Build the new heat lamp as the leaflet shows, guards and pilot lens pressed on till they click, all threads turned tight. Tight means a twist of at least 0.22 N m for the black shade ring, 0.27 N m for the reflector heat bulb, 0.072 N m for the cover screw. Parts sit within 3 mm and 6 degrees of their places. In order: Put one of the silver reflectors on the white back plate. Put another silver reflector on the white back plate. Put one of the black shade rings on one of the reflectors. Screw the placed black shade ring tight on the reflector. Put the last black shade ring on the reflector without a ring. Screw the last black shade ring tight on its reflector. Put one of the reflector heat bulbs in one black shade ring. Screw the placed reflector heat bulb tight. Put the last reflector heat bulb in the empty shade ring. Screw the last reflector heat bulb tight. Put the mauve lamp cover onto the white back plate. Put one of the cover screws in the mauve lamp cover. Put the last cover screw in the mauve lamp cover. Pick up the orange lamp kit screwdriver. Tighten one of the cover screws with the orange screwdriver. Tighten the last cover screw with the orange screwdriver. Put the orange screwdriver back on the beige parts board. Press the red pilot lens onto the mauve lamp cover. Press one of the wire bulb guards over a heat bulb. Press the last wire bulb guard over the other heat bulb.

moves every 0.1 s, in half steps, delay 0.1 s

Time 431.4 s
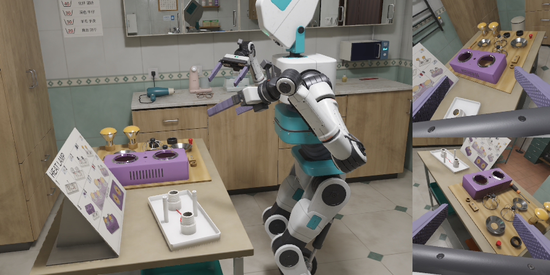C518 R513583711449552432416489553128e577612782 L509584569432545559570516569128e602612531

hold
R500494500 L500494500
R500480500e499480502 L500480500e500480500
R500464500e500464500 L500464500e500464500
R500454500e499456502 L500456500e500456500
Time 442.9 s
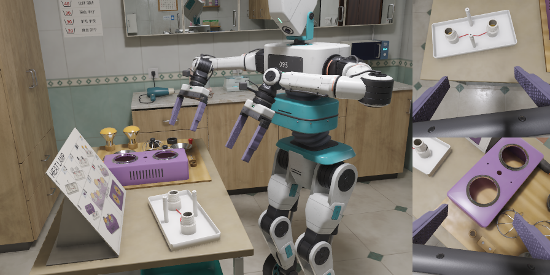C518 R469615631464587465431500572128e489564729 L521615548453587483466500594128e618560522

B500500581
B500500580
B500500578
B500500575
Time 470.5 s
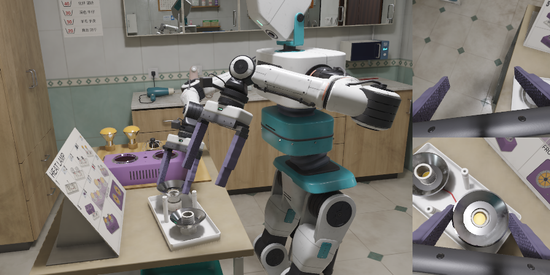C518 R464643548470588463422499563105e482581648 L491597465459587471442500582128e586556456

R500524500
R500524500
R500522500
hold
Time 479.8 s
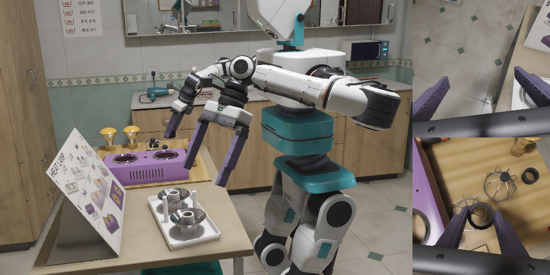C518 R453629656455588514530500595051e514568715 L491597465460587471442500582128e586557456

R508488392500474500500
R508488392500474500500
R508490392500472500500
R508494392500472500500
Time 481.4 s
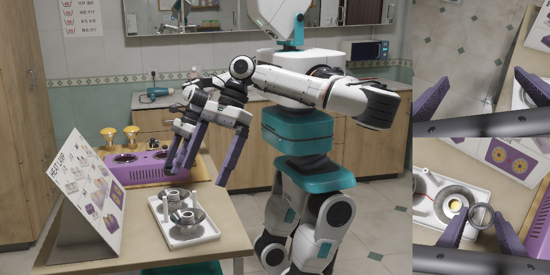C518 R462635560461588474445500584051e482582652 L491597465460587471442501582128e586556456

R512528425498476501500
R510522449498482501500
R504512476
R500502494500498500500
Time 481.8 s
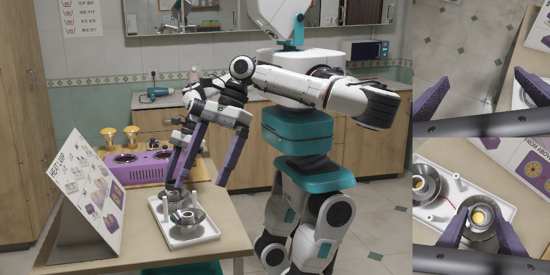C518 R464640548464588469435500576051e483584644 L491597465459587471442500582128e586556456

hold
R500500500
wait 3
R501500502
hold
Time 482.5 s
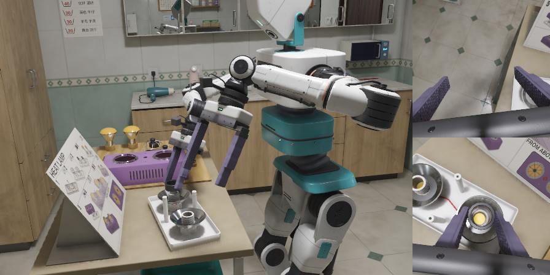C518 R464640548464588469435500576051e483584644 L491597465459587471442500582128e586556456

hold
hold
R498504499
R498508499
R500510500
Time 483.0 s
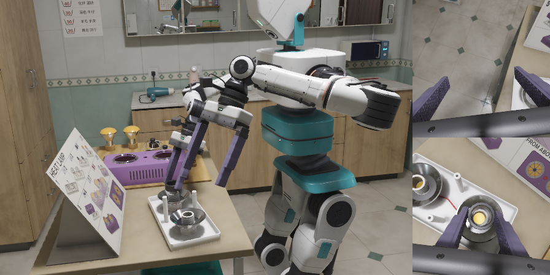C518 R464641548464588469435500576051e483584644 L491597465459587471442500582128e586556456

R502510499
R500512500
R500512500
R500510500
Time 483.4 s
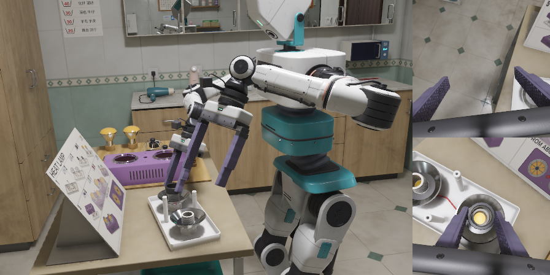C518 R464643548464588469435500576051e483585644 L491597465459587471442500582128e586556456

R500510500
R500510500
R500512500
R498510499
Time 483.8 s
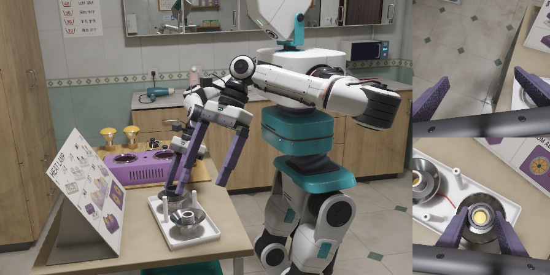C518 R464645548464588469435500576051e484586644 L491597465459587471442500582128e586556456

R500508500
R500510500
R500512500
R500508500
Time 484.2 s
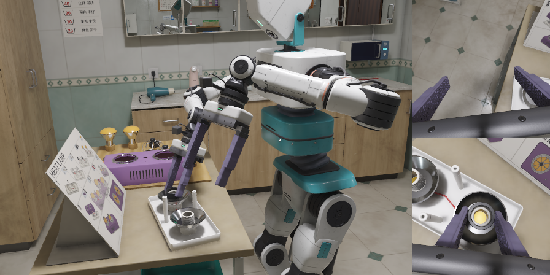C518 R464648548464588469435500576051e484588644 L491597465459587471442500582128e586556456

R500504500
hold
hold
R500500500
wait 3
R500500500500500500511
hold
hold
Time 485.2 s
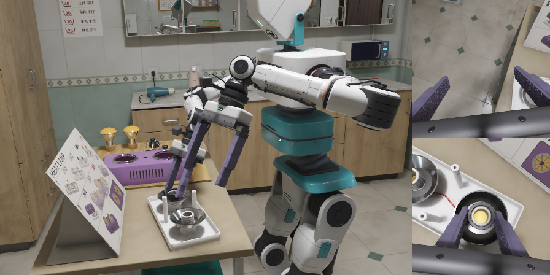C518 R464648548464588469435500576053e484588644 L491597465459587471442500582128e586556456

hold
R500500500502500499500
R500502500509500490500
R500504500516500479500
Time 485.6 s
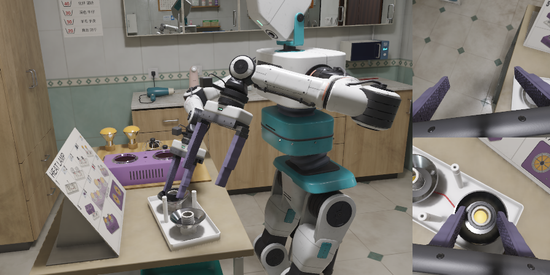C518 R464648548465589470435500576062e484587643 L491597465459587471442500582128e586556456

R502502501521498475500
R503500503524498473500
R503498503524500473500
R501498502521500475500
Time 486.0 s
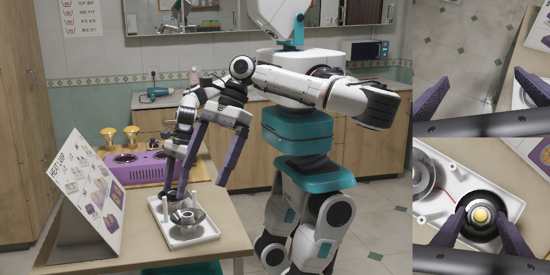C518 R464648549481597483434500575062e484583635 L491597465459587471442500582128e586556456

R502498501521500477500
R504498501518500480500
R502498501509500490500
hold
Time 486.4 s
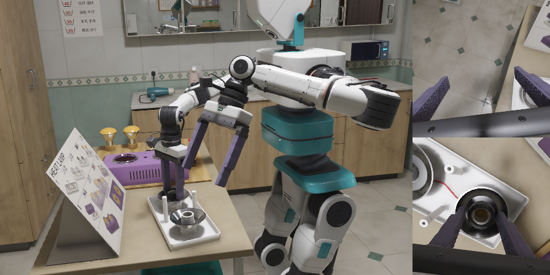C518 R465648549500600500434501575062e487579621 L491597465459587471442500582128e586556456

R500500500500500500500
R500500500
hold
hold
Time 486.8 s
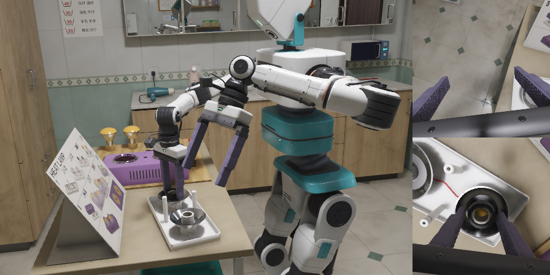C518 R465648549501600500434501575062e487579621 L491597465459587471442500582128e586556456

R498498499499500502500
R499496498499494502500
R499496498499458502500
R500498500500424500500
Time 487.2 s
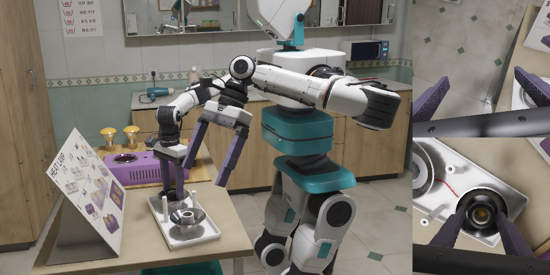C518 R465647549500600500424500565062e487578621 L491597465459587471442500582128e586556456

R500500500500444500500
hold
R500500500500498500500
R500500500500500500460
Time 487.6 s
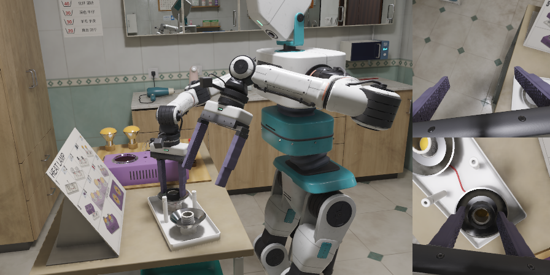C518 R465647549500600500410500544062e487578621 L491597465459587471442500582128e586556456

R500500500500500500460
R500500500500500500460
hold
R500500500500500500460
R500500500500500500490
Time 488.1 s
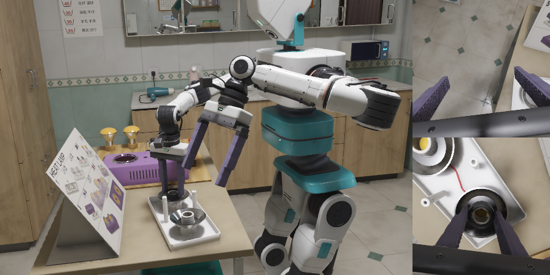C518 R465647549500600500410500544050e487578621 L491597465459587471442500582128e586556456

R500502500500508500490
R500502500500546500490
R500502500500588500500
R500502500500606500500
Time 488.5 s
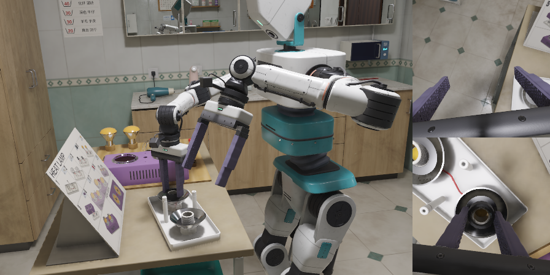C518 R465647549500600500431500572050e487578621 L491597465459587471442500582128e586556456

R502502501500608500500
R502502501500608500500
R502502501500608500500
R502502499498608499500
